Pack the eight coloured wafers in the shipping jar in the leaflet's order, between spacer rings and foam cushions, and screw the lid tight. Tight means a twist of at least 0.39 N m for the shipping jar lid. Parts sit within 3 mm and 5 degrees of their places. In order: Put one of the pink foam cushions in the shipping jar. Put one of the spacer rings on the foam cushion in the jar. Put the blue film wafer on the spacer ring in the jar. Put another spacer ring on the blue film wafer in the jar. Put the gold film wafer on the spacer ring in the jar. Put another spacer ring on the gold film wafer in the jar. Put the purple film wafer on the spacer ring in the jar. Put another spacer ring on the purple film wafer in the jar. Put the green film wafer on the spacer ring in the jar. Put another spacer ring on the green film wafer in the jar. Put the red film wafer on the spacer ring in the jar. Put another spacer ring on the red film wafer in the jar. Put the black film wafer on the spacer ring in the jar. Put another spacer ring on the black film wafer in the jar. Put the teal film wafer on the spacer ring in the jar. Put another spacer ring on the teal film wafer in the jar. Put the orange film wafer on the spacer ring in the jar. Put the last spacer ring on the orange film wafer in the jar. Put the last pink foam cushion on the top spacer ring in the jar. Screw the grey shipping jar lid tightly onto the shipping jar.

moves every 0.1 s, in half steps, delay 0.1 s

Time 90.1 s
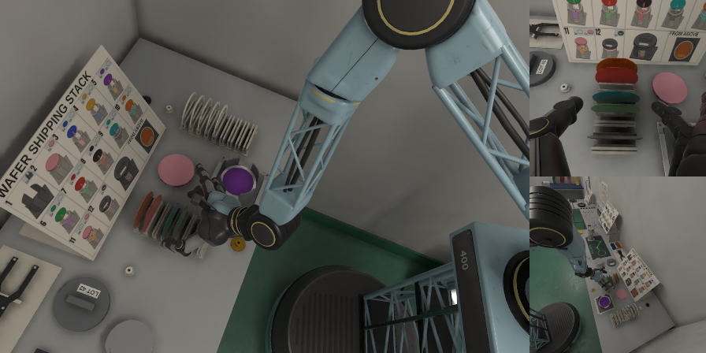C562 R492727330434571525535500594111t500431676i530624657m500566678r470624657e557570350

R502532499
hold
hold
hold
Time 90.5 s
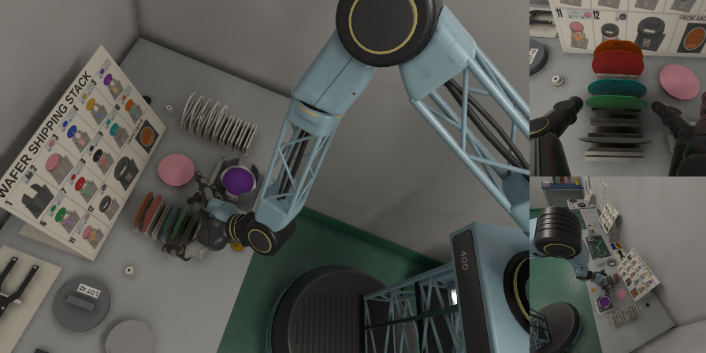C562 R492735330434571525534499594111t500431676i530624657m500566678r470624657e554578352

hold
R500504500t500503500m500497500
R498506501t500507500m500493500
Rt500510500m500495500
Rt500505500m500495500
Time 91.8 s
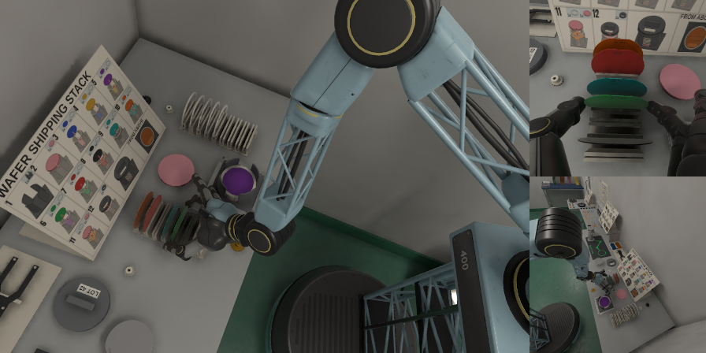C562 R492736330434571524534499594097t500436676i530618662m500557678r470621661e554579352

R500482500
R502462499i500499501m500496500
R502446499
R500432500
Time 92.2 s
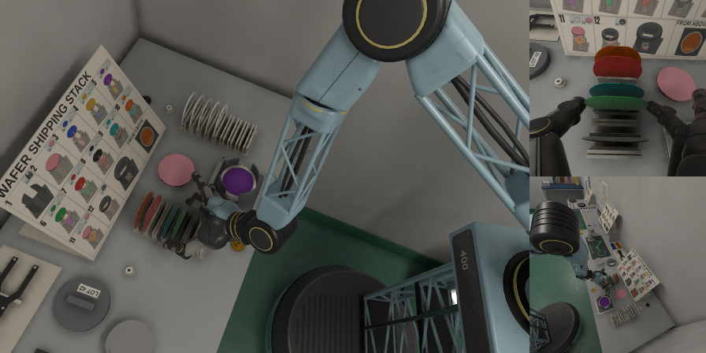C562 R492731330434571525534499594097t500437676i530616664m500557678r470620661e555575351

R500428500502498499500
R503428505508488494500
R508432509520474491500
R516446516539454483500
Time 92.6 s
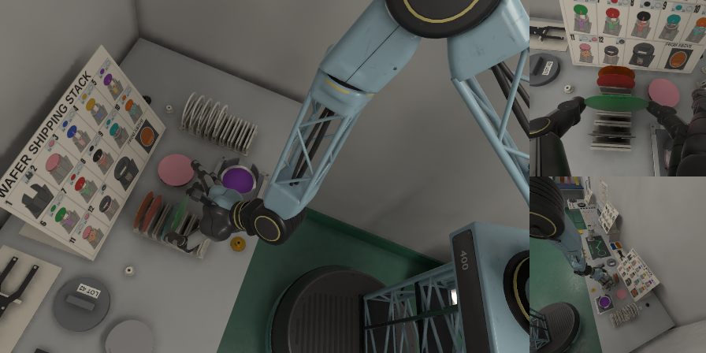C562 R492716331434572524529495596097t500437676i530616664m500557678r470620662e560560347

R524462525554438476500
R531478532565424471500
R540490541568418468500
R547498548569414470500
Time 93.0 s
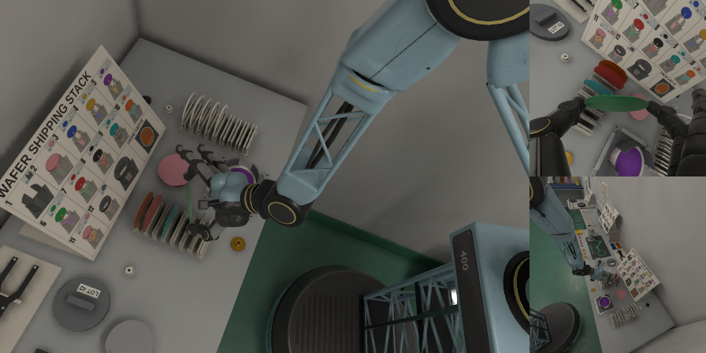C562 R498709336436574522479456587097t500437676i530616664m500557678r470620662e561545334

R550500553569414470500
R553500553567414471500
R554498551567414471500
R557500551567412471500
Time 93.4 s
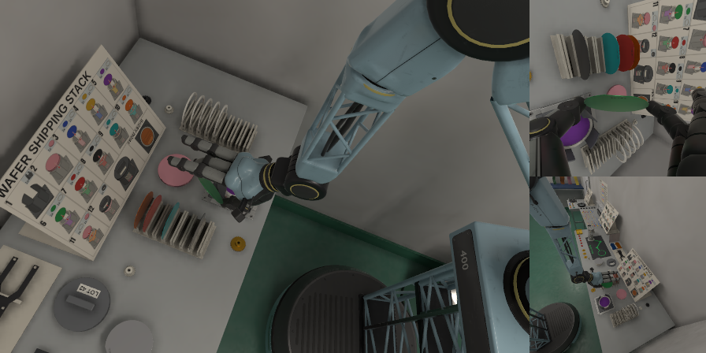C562 R509709347439577519428436527097t500437676i530616664m500557678r470620662e559541324

R555500552566412472500
R552500552564410473500
R549504547562410474500
R541518540561412476500
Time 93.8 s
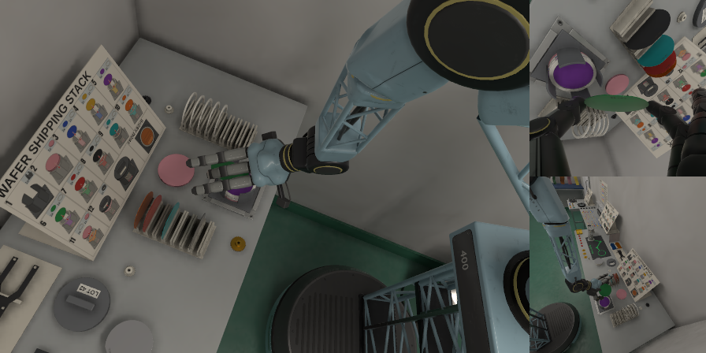C562 R520709357442580516426457449097t500437676i530616664m500557678r470620662e554542316

R531536532557416478500
R523556523548430482500
R517566518534450486500
R510558510520472491500
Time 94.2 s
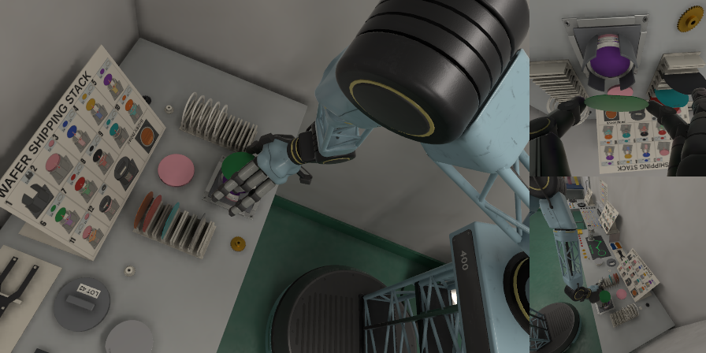C562 R527718363445583515465493407097t500437676i530616664m500557678r470620662e543554309

R506542505509488496500
R503522501
hold
hold
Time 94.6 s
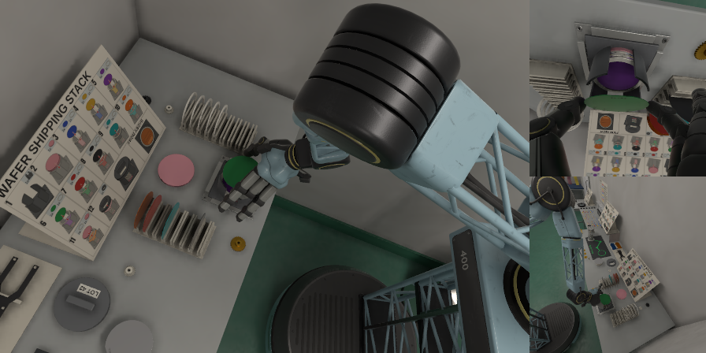C562 R528725364446583515474500403097t500437676i530616664m500557678r470620662e537565308

hold
R499502498
R497506499
R497512499
R499518498
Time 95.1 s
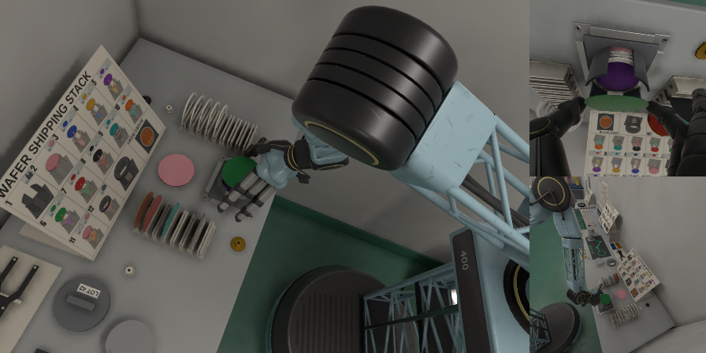C562 R527726364446583515473500404097t500437676i530616664m500557678r470620662e536566308

R500524500
R500528500501500502500
R500536500502500511500
R502540499504500517500
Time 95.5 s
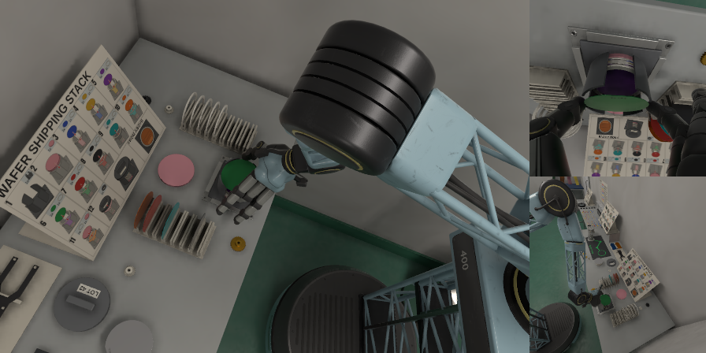C562 R527731364445582515473500404097t500437676i530616664m500557678r470620662e534571309

R504538499507500522500
R504532499507500522500
R504522499505500518500
R501514502503500512500
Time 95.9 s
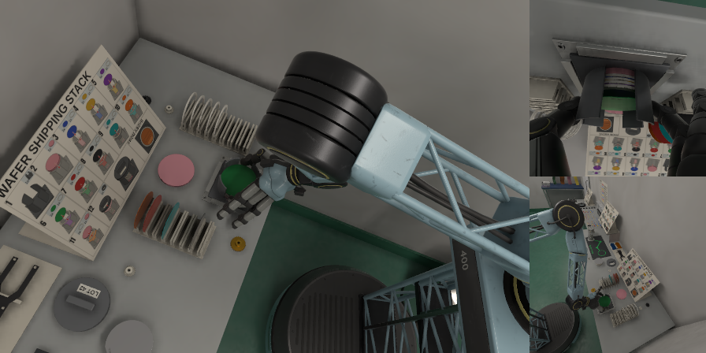C562 R528739364435573519473500404096t500437676i530616664m500557678r470620662e531585313

hold
R502502499
hold
hold
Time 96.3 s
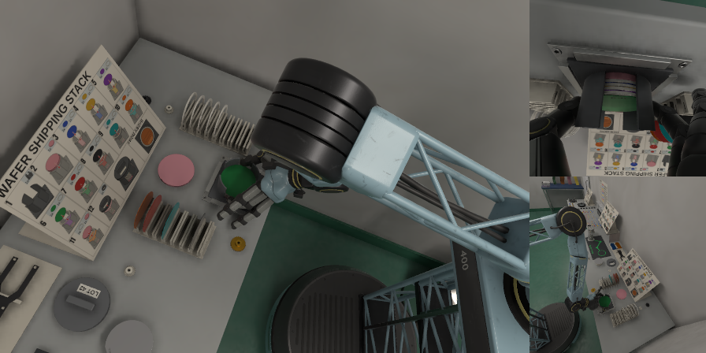C562 R528740364432571519473501404096t500437676i530616664m500557678r470620662e530590315

Rt500502500m500497500
R500498500t500501500m500499500
Rt500499500m500501500
R500496500
R500484500t500498500m500501500
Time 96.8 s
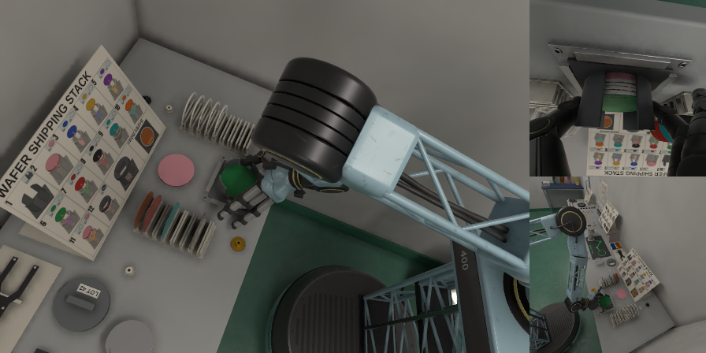C562 R528740364432571519473500404097t500437676i530616664m500557678r470620662e530590315

R500466500m500501500
R500434500t500496500m500503500
R500410500498502501500t500494500i500503498m500508500r500502499
R498400504488510503500t500495500i500506495m500508500r500503497
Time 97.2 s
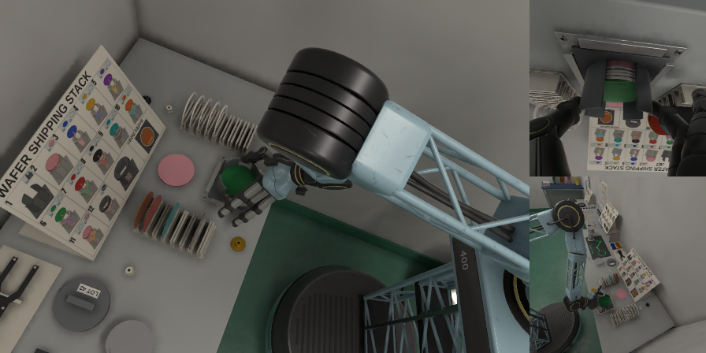C562 R528733364432571519473501404101t500435676i530616664m500559678r470620662e532583313

R495406511476524507500t500498500i500506495r500504496
R492432524459542511500i500505495
R491460533445558516500i500504497r500505496
R487482541436568520500r500503497
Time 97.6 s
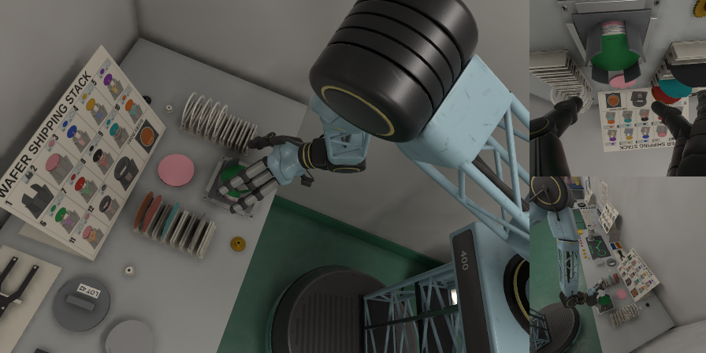C562 R527714366432571520457484411112t500431676i530622659m500566678r470620662e542560316

R484492547433572519500r500505496
R484498552431572520500r500505496
R482498556431570520500
R481498561431570520500r500503497
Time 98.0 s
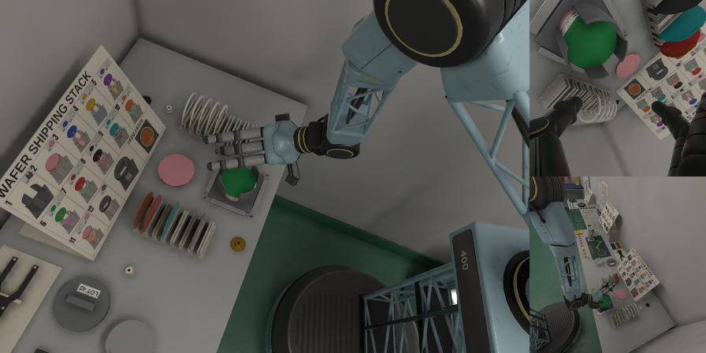C562 R524712376432571522428443460112t500431676i530625657m500566678r470622660e556551334

R481498564431570520500
R482500563433572522500
R482498563433572522500
R483498560433572522500
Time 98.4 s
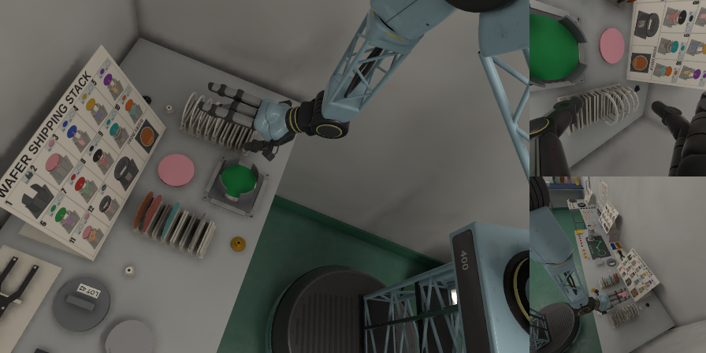C562 R520712389433571522435430530112t500431676i530624657m500566678r470625657e572549351

R483498560431574523500
R483500557432576525500
R484500552430576526500
R488504542432574525500
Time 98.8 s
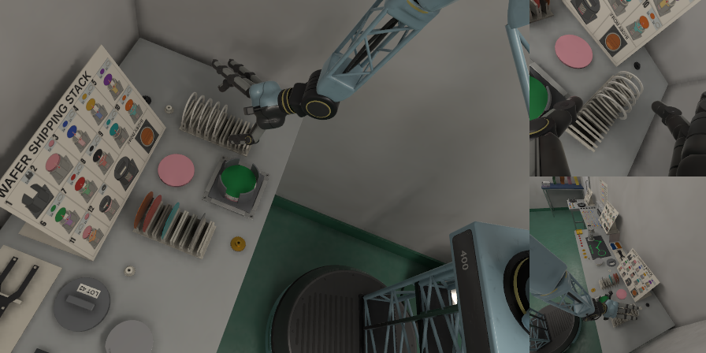C562 R516712401434571524479452585112t500431676i530624657m500566678r470625657e590551367

R491512533441564521500
R494526523454550517500
R495550513472530512500
R499570506487514506500
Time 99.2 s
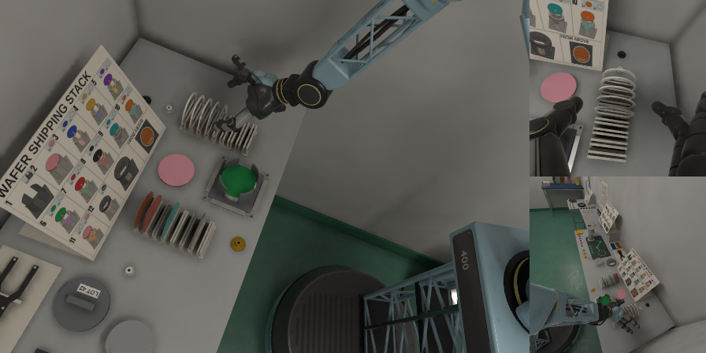C562 R514715409435572524528493596112t500431676i530624657m500566678r470625657e604559379

R498582501497506502500e478572525
R500580500e474568518
R500560500e479552512
R502538499e488532508
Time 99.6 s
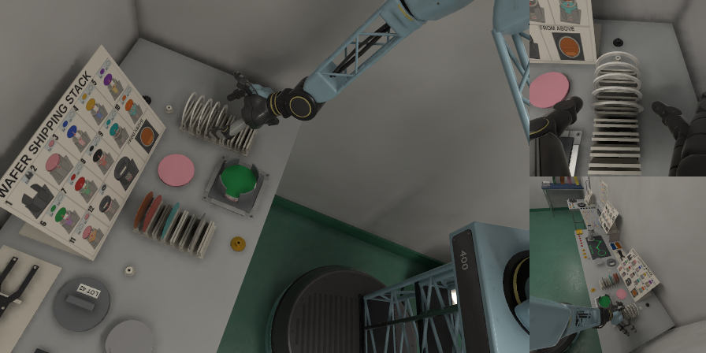C562 R513730410434571524535500594112t500431676i530624657m500566678r470625657e602573385

R502516499e492516503
Re494504499
R500500500
hold
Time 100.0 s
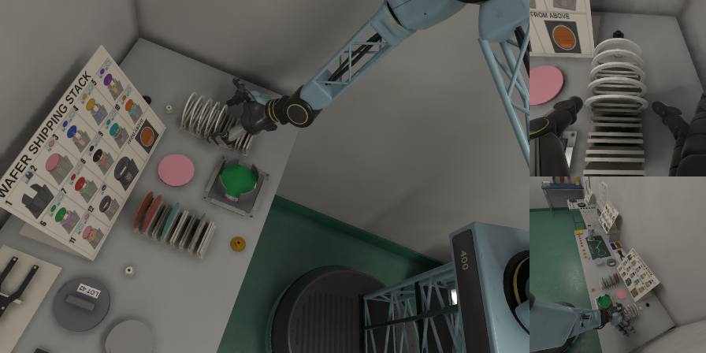C562 R513735410434571525535500594112t500431676i530624657m500566678r470625657e601578387

Rt500502500m500497500
R500504500t500506500m500495500
R500506500t500509500m500494500
Rt500509500m500494500
Rt500501500m500494500
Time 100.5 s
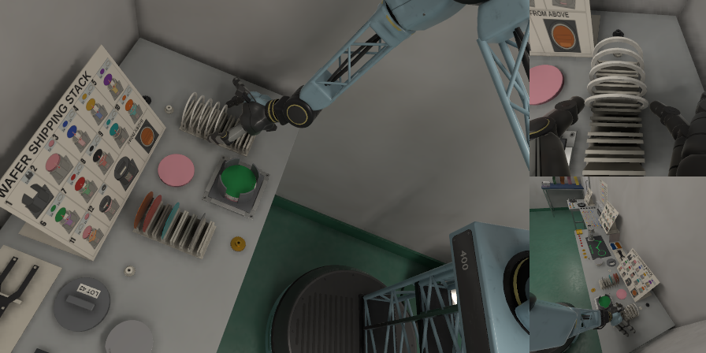C562 R513736410434571525535500594103t500436676i530624657m500562678r470625657e600578387

Rt500495500m500499500
Rt500497500i500499501m500497500r500497503
Rt500501500i500497503m500495500r500494505
Rt500503500i500496503r500493506
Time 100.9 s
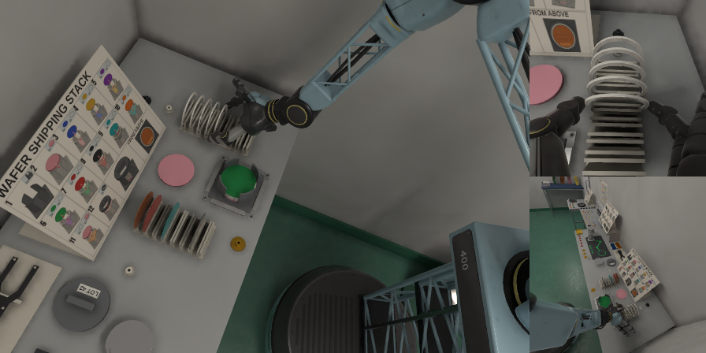C562 R513736410434571525535500594100t500435676i530624658m500558678r470625657e600578387

Rt500503500i500501499m500499500r500502498
R502498499t500504500i500502498m500497500r500504497
R502488499i500499501m500496500r500500499
R499476498i500495504m500495500r500496504
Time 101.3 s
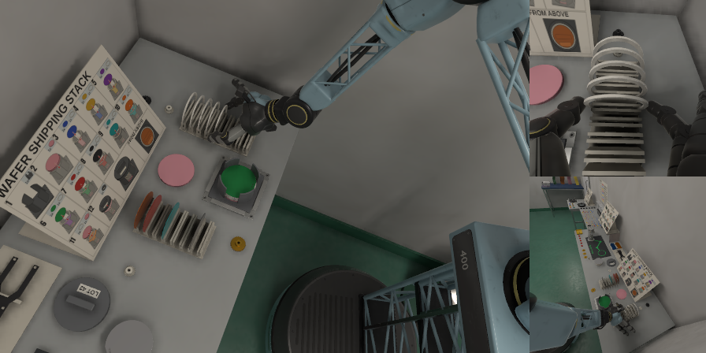C562 R513736410434571525535500594096t500437676i530623659m500556678r470622659e600578387

R499456498r500495504
R500438500i500496503r500495504
R501426502500498500500i500496503
R503426498503494498500
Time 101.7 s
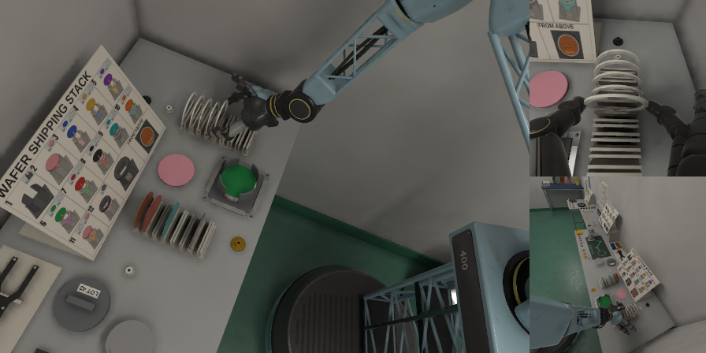C562 R513728410434571525535500594095t500437676i530618662m500556678r470618663e602571385

R502434492514482493500i500497502r500498502
R502446482528468488500e476436454
R505464475543448481500e449444443
R509482467555432474500r500501499e432450435
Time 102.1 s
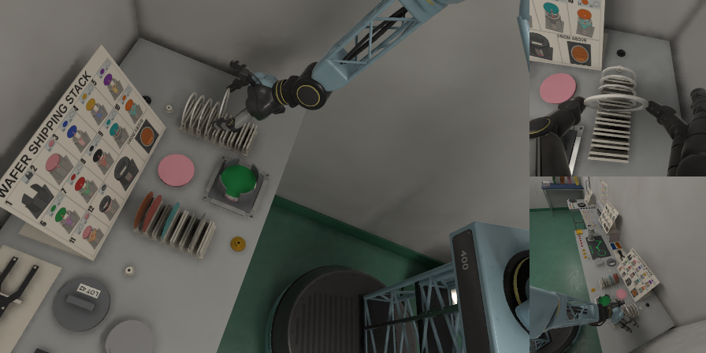C562 R514714408435572524523488597095t500437676i530614665m500556678r470615665e603558378

R511492459563424472500e418462430
R514500449563424472500
R513498445561424473500r500499500
R516500441560426474500
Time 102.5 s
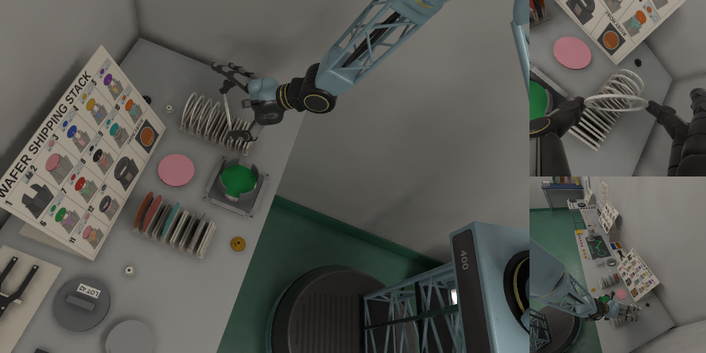C562 R516712400436574521468450580095t500437676i530614665m500556678r470616664e587549364

R517498440558426475500
R519500439557426473500
R517500440557424473500
R517502440556424476500
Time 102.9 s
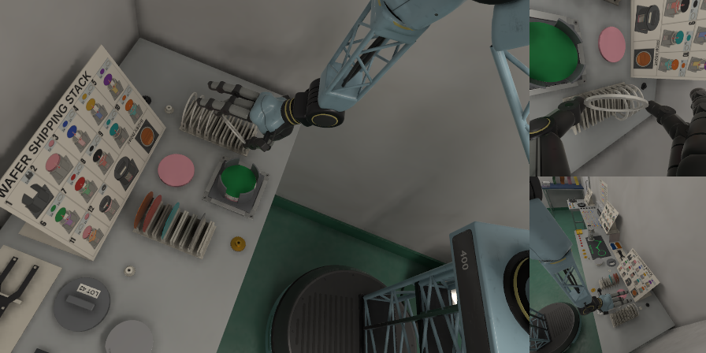C562 R520712387439577519427436525095t500437676i530614665m500556678r470614665e571546347

R517502440555422477500
R518502442556422476500
R516502445556420476500
R515510451556418476500
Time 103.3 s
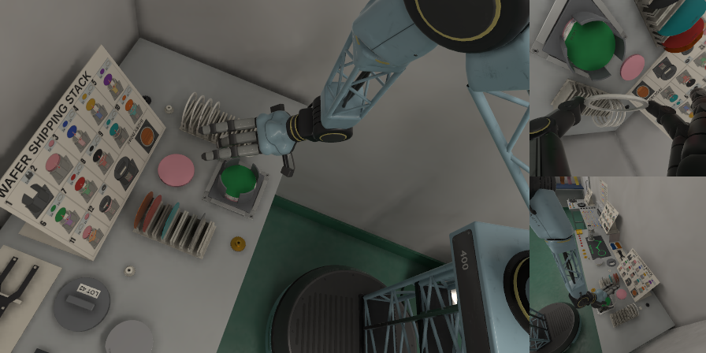C562 R524712375442580517423453456095t500437676i530614665m500556678r470614665e557546328

R512524458555416477500
R510542469548428482500
R508558476537446487500
R505556487522470493500
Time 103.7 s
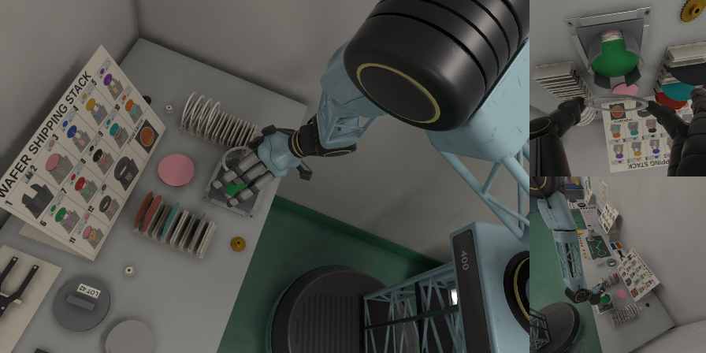C562 R527716366445582515460490409095t500437676i530614665m500556678r470614665e543555311

R502542496509488496500
R502524499502496499500
hold
hold
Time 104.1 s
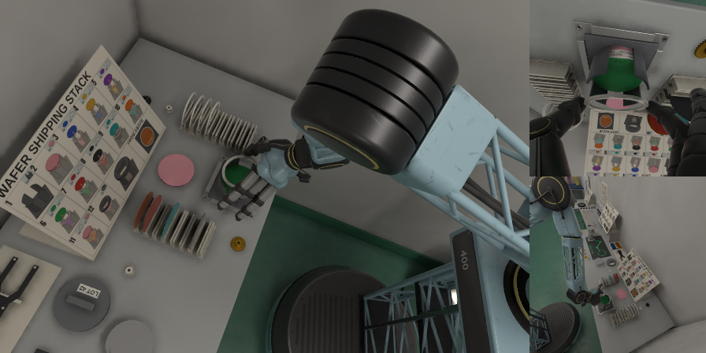C562 R528725364446583515474500403095t500437676i530614665m500556678r470614665e536566307

R500498500500502500500
hold
hold
R501502502
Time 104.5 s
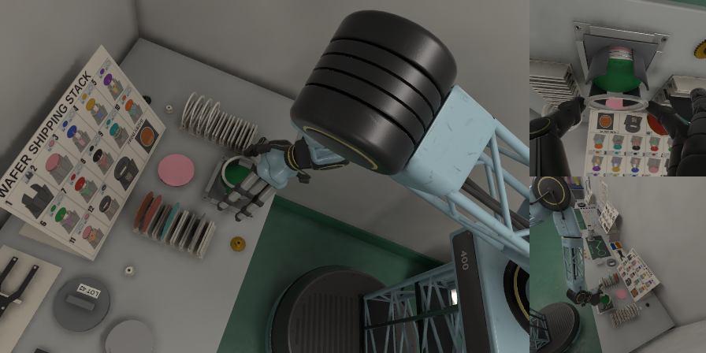C562 R528725364446583515473500404095t500437676i530614665m500556678r470614665e536566307

R501506502
R501510502
R500516500
R500526500501500502500
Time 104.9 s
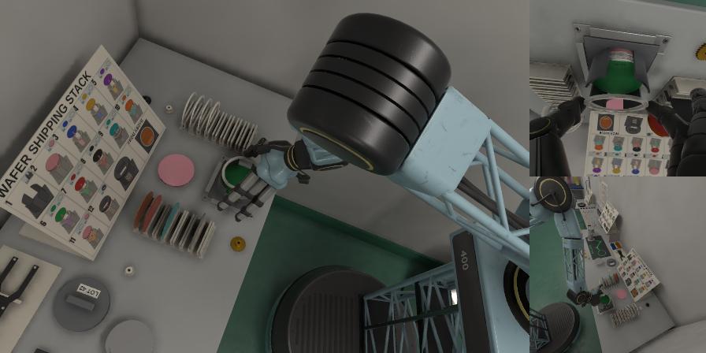C562 R528727364446583515473500404095t500437676i530614665m500556678r470614665e535567307

R500536500501500504500
R503544498503500515500
R503546498507500529500
R506538498509500530500
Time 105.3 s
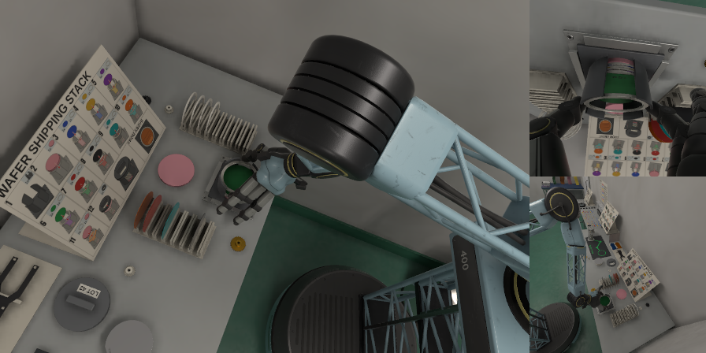C562 R528734364441579516473500404095t500437676i530614665m500556678r470614665e532576310

R506526501507500522500
R503512501503498512500
hold
R500500500501500502500
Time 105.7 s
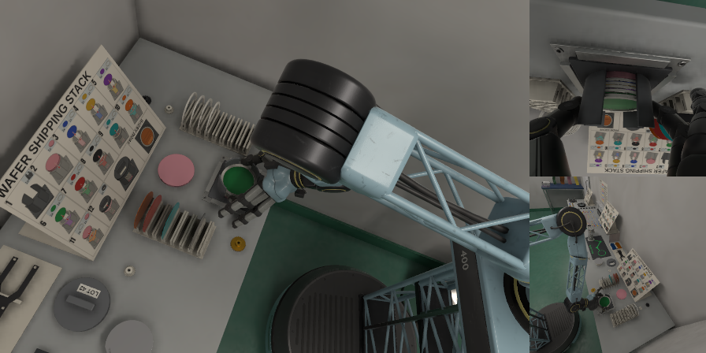C562 R528739364431570519474500404095t500437676i530614665m500556678r470614665e530590315

hold
hold
Rm500496500r500500501
R500500500t500501500m500499500r500500501
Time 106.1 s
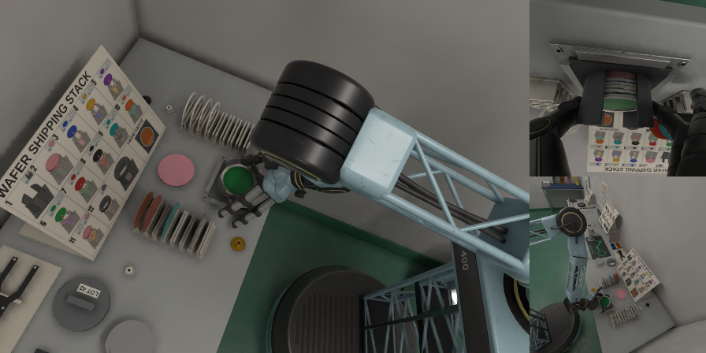C562 R528739364431569519473500404095t500437676i530614665m500556678r470614665e530591315

Rt500499500m500501500r500499500
R500496500r500499500
R500482500t500499500m500501500
R500460500t500499500m500501500
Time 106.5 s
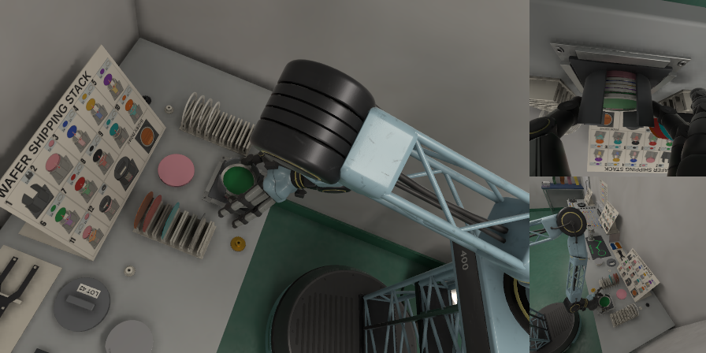C562 R528738364431569519473500404097t500436676i530614665m500557678r470614665e530591315

R500428500498500501500t500497500m500503500
R499400498496504501500t500494500i500502498m500507500r500503498e523400470
R490390492483518504500t500494500i500506495m500509500r500506495e522396444
R478400486467534508500t500496500i500508494r500508494e520406430
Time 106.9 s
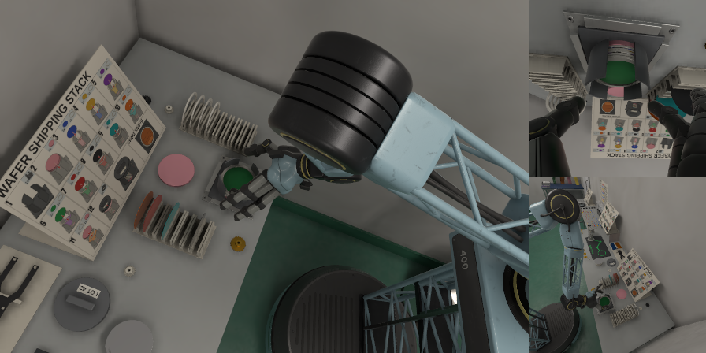C562 R528722364431569519471498404105t500433676i530615664m500561678r470616664e533577312

R463432482447554514500t500499500r500507495e532412469
R454464478433570519500i500505496r500505496
R442484474425578522500
R433494466423580521500i500502498
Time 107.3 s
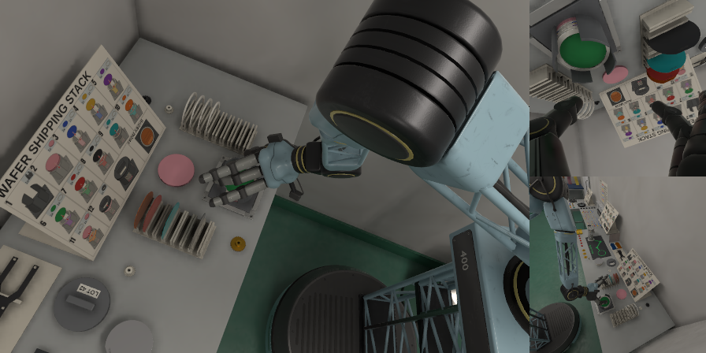C562 R520710360431569521438459433112t500431676i530623658m500566678r470624658e540558305

R423498458421580522500
R419498456419582524500
R416498455419584524500
R415496454420584525500
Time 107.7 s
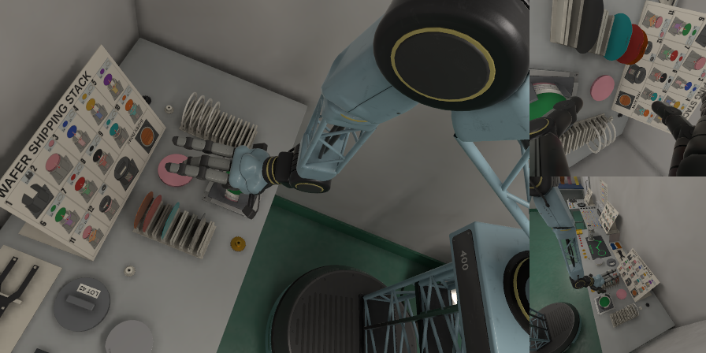C562 R504710352432570522430429510112t500431676i530624657m500567678r470624657e549548315

R415498454420582525500
R417500457420582525500
R425500461421584527500
R436500463421582527500
